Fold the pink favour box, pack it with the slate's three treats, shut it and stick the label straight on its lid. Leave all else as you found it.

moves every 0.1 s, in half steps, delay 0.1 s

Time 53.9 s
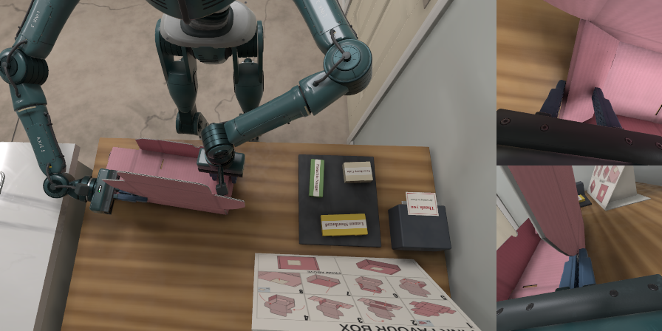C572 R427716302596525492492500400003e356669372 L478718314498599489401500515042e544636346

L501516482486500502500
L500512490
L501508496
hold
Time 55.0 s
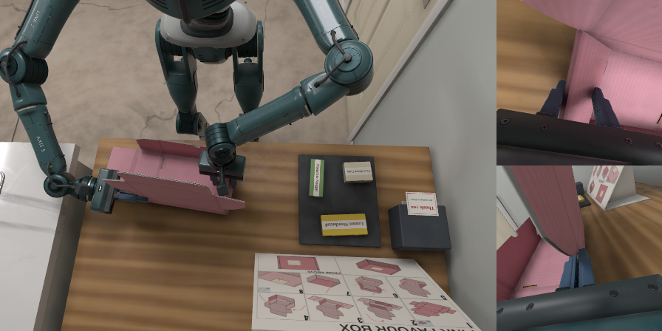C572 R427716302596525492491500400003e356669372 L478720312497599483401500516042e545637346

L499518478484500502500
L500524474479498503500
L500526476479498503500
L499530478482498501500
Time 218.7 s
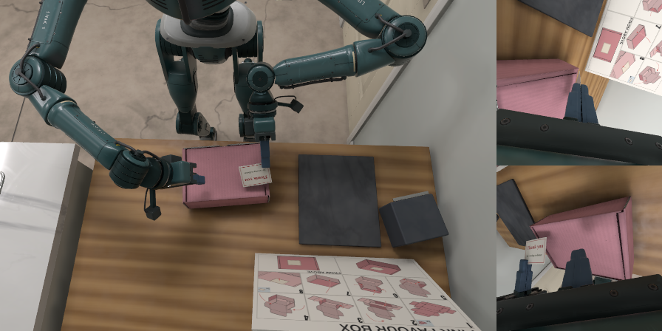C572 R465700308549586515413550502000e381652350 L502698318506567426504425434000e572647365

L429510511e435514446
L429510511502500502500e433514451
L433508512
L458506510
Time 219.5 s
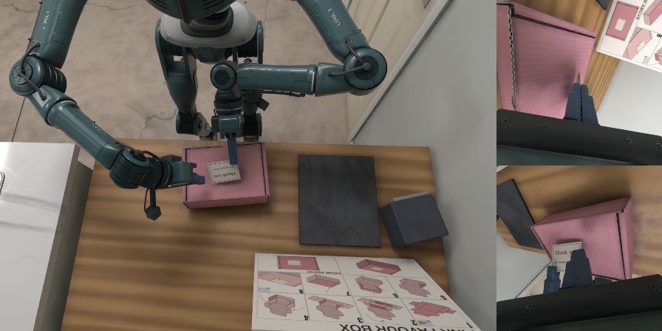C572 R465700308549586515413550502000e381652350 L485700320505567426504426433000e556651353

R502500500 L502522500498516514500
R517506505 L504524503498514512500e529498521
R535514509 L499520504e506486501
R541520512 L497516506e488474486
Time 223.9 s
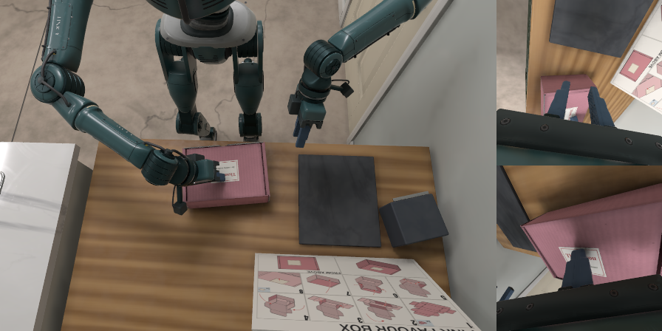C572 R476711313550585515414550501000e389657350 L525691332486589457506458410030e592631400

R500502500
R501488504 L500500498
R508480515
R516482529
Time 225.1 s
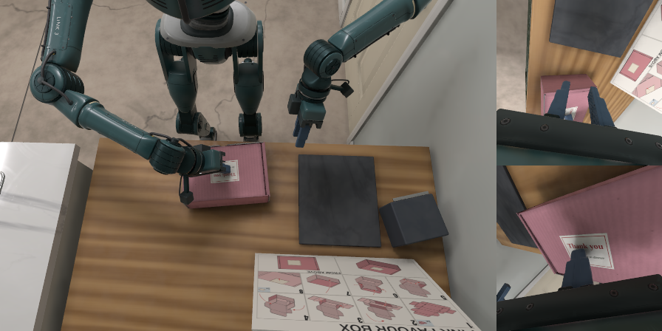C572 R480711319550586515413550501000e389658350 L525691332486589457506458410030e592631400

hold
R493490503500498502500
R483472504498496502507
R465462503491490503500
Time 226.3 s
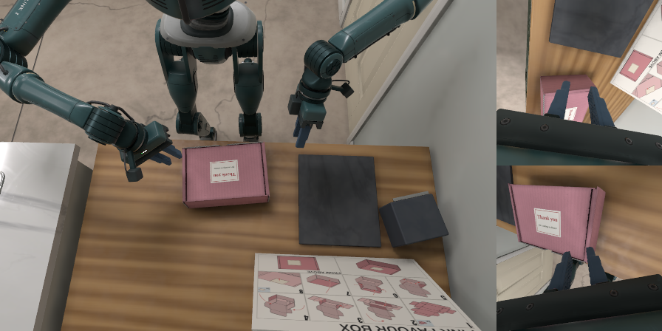C572 R442693322538593500417534456031e357645361 L525691332485589457506458410030e592631400

R408466508476474509500
R443478505485482506500
hold
hold
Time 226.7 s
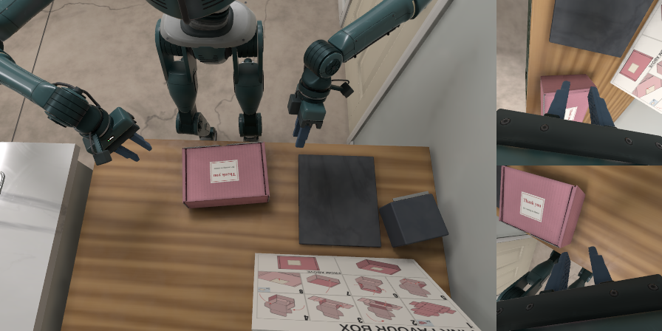C572 R429689323535594494423525442031e348642368 L525691332486589457506458410030e592631400

hold
hold
hold
hold
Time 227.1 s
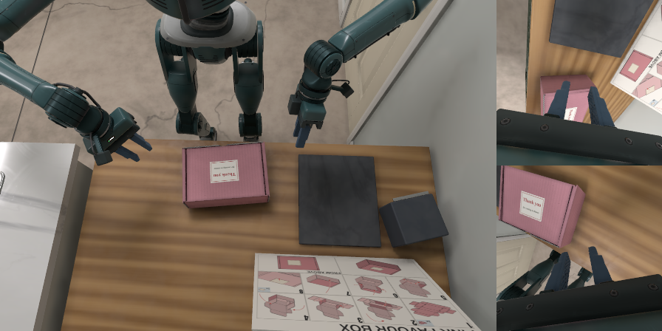C572 R429689323535594494423525442031e348642368 L525691332486589457506458410030e592631400

hold
hold
hold
hold
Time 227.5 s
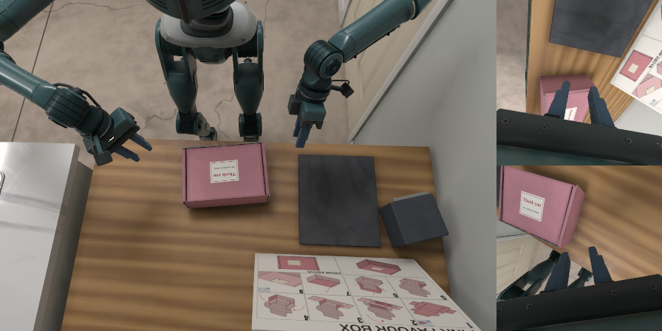C572 R429689323535594494423525442031e348642368 L525691332486589457506458410030e592631400

done
